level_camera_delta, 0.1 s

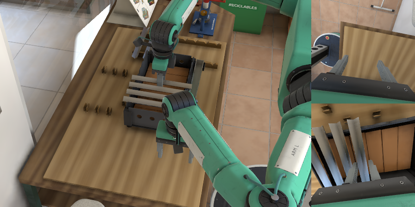R 39 997 1116, -1 100 0, 21 0 98, 29. L 78 979 767, 1 100 0, -98 1 21, 80. Base. Camera 1121, 1 71 71, 100 -2 0

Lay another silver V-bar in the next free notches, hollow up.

R499488502 L500500500500500500500 B500500500
